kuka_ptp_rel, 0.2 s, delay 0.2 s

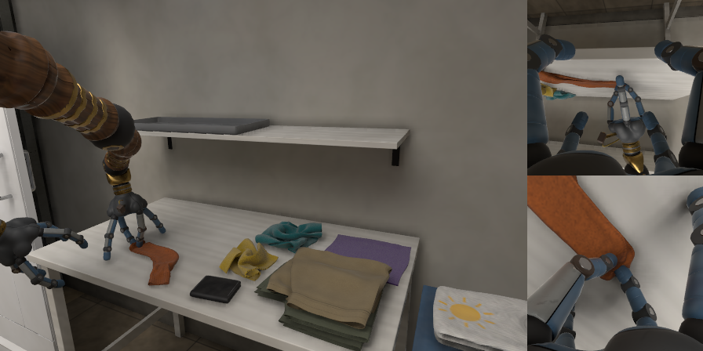R joints -20 70 -101 35 82 -78 -27, 694 184 21, -2 -21 -98, 5 98 -21, 1, tips 0 -9 180, 119 0 176, 0 11 180, -119 0 176. L joints 78 -57 -27 139 22 -75 -121, 437 202 77, 69 -14 -71, -40 74 -54, 140, tips 0 80 179, 80 0 179, 0 -80 179, -80 0 179. Torso joints 433. Base. Camera -96 -758 545, 85 46 -25, 47 -88 -3

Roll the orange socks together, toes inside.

R: PTP_REL {A1 4.17, A2 0.36, A3 0.13, A4 6.53, A5 -0.91, A6 1.74, A7 2.30}
R: GRIP(0.0)
R: SET_index({index_x -1.1, index_y 0.0, index_z -0.2})
L: GRIP(140.4)
